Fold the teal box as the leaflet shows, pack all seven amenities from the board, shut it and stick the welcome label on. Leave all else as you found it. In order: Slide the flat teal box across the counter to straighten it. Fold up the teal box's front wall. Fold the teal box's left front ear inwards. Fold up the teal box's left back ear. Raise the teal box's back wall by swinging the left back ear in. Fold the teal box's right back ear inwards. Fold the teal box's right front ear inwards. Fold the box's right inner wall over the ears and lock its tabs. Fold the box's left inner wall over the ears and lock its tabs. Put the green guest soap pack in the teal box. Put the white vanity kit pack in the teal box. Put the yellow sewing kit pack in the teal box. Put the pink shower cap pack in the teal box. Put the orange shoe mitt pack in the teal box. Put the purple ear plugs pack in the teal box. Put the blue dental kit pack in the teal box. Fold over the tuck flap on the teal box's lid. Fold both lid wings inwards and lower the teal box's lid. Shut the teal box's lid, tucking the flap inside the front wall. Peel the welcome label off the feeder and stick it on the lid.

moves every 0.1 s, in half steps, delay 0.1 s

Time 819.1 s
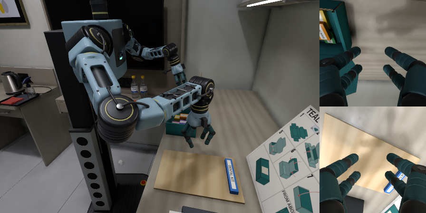C528 R538609382501600498598499521046t518469631i519531631m481531631r481469631e474555338 L535595504537593494516500599039t519528631i519472631m481472631r481528631e463558562

R600510421503546499500
R600508421501546498500
R600508421501546498500
R582506434500536500500
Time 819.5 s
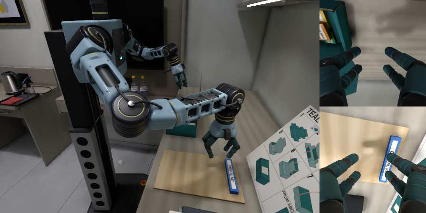C528 R555611369499600500600501493046t518469631i519531631m481531631r481469631e481555343 L535595504537593494516500599039t519528631i519472631m481472631r481528631e463558563

R550504461499522497500
hold
hold
hold
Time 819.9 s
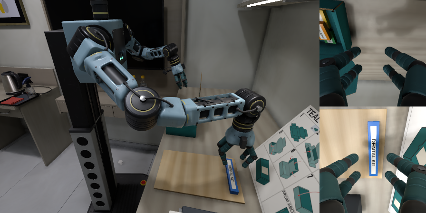C528 R564612362500600500598501480046t518469631i519531631m481531631r481469631e488554348 L535595504537593494516500599039t519528631i519472631m481472631r481528631e463557563

R497498501500500500500
hold
hold
R500520500t500504500i500496500m500496500r500504500
